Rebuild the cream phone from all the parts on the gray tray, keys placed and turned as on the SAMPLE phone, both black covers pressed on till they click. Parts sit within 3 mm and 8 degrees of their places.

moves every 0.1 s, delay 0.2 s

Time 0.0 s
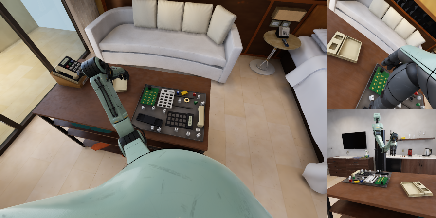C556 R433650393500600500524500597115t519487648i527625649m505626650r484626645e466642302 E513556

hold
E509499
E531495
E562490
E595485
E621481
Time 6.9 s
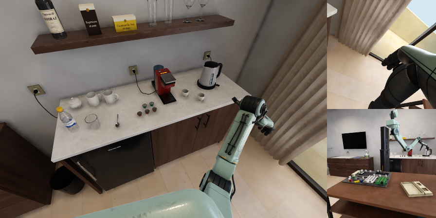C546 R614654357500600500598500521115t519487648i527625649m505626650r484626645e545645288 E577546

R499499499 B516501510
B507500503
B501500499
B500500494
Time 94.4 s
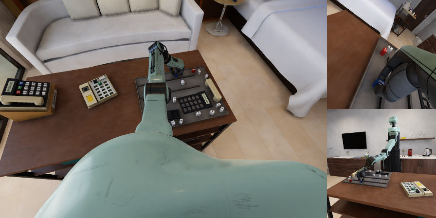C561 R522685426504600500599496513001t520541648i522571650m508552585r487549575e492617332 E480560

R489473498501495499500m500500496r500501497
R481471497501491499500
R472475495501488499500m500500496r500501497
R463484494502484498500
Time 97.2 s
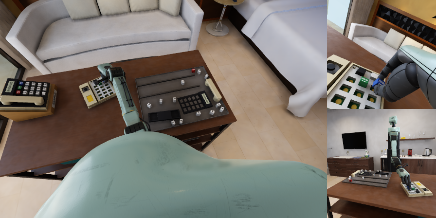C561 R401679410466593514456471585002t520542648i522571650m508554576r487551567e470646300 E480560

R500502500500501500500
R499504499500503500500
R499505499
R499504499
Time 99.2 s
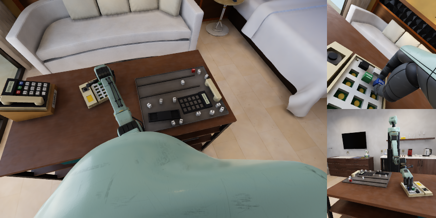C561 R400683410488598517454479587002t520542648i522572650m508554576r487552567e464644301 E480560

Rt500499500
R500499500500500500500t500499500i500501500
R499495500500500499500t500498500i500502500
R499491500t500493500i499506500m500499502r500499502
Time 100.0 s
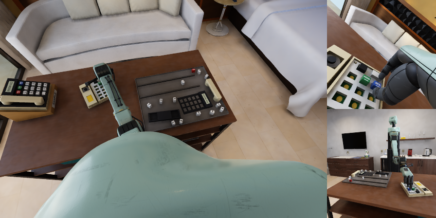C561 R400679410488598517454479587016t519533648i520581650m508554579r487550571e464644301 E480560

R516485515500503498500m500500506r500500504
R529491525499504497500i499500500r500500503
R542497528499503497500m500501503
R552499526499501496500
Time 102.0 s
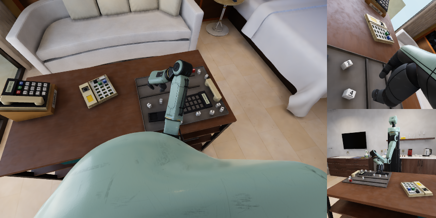C561 R491671379499598519404494528019t519530648i520583650m508552589r487548580e503654291 E480560

R506515484498493499500
R502515494
R500509499
hold
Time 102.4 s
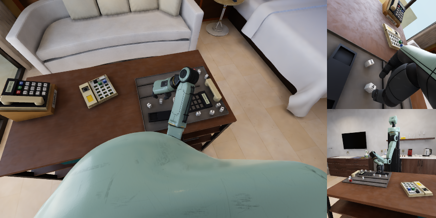C561 R495676369498598518401495513019t519530648i520583650m508552589r487548580e505656285 E480560

hold
hold
R499509501500499500500t500503500i501496500
R500518503t500506500i501492500
R500518503t500509500i501489500
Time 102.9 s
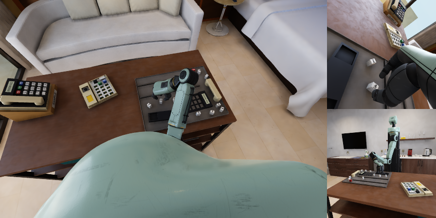C561 R495678369498598518401495513019t519530648i520583650m508552589r487548580e505657285 E480560

R500512502t500510500i500494500
R499506501t500503500i501494500
Rt500503500
R500500500t500501499i500497499
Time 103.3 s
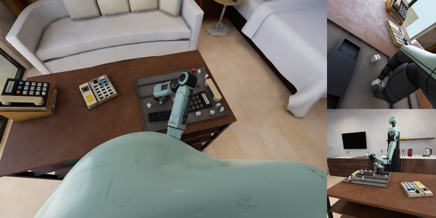C561 R495685370498598517401495513006t520538649i521573650m508552589r487548580e504657284 E480560

Rt501507498i501494498m500500498r500500498
Rt501511496i501489496m500500496r500500496
Rt501512496i502489496
Ri502488496m500500496r500500496
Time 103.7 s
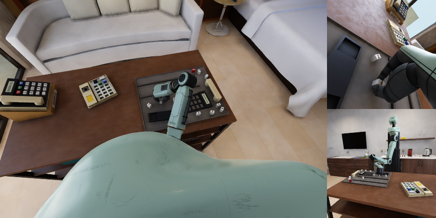C561 R495685370498598518401495513003t520540648i521571650m508552589r487548579e504657283 E480560

Rt501511497m500500496r500500497
R500498500m500500496r500500497
R500495500m500500496r500501497
R500487500
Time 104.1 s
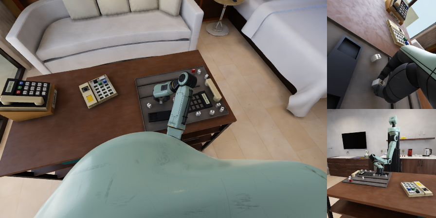C561 R495685370498598518401495513002t519541648i521570650m508553583r487548574e504657283 E480560

R497479501m500500496r500501497
R489471504499504499500
R478467507497508498500t502511497m500501497r500501497
R460475512496512497500
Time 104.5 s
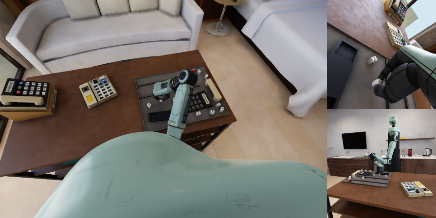C561 R495679370498598518401495513002t519541648i521570650m508553579r487549571e505656285 E480560

R446488516495516496500
R439496519495518496500i502489497r500502499
R438499519495518497500
R438500517495517498500
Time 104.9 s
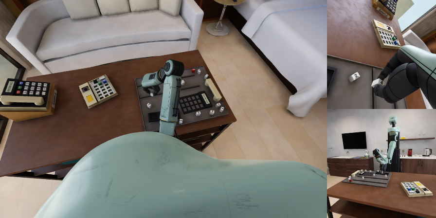C561 R479669375505599511405501530003t520541648i521570650m508554576r487550568e498654291 E480560

R438500516495517498500
R438500515495516498500
R438500514496515499500
R438501512496515500500
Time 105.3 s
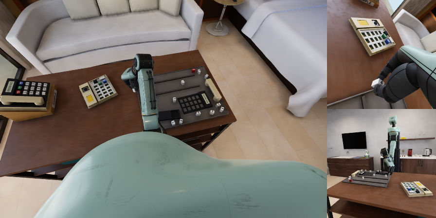C561 R452669383512599499417510554002t520541648i522571650m508554576r487552567e485651297 E480560

R438501510496515500500
R438500509496514500500
R438501508496513500500
R443504506497511500500
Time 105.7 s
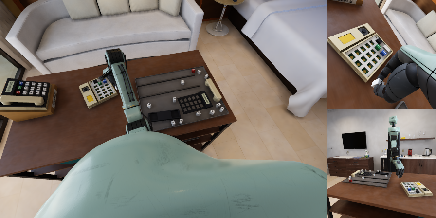C561 R424669388512599488432517571002t520541648i522571650m508554576r487552567e470643304 E480560

R451507504498510501500
R463514502499508501500
R475520501499505501500
R488521501
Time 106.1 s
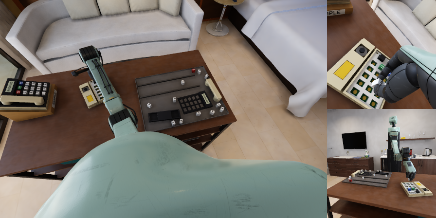C561 R399670391509597480445522581002t520541648i522571650m508554576r487552567e456633310 E480560

R497517501
R501510500
hold
hold
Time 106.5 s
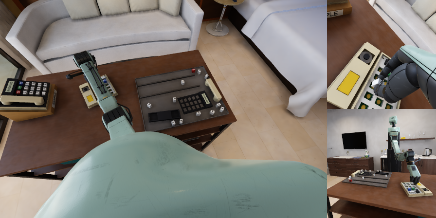C561 R392678392508597478449523583002t520541648i522571650m508554576r487552567e452631310 E480560

R501504500502502500500
R501508500504503501500
R501507500
R500505500501501500500
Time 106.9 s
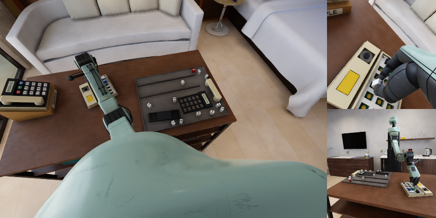C561 R392680392507598479450521584002t520541648i522571650m508554576r487552567e453632309 E480560

R500503501
hold
R501500502501500500500
R501500502502500499500
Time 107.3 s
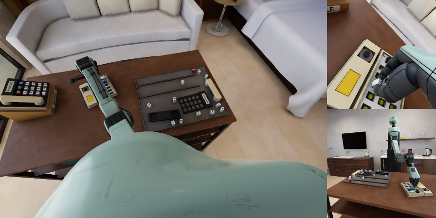C561 R392682392507598482451519585002t520541648i522571650m508554576r487552567e453634307 E480560

R500501499506499498500
R498502496510499496500
R497504494512500494500
R497504494512500494500
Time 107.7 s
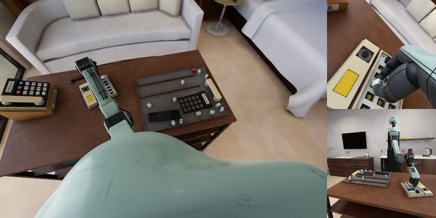C561 R392682392508599486451516586002t520541648i522570650m508554576r487552567e453635306 E480560

R499502495508499496500
R500502498
Rt503511497i501489496
hold
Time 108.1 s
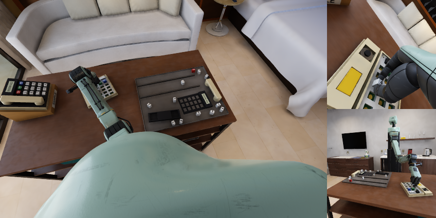C561 R392683391516599502452506587002t520541648i522570650m508554576r487552567e453640299 E480560

Rt502508498i501492497
R500502500t500503499i500497499
R500503500t499500500i501500500
Rt499500500i500501501
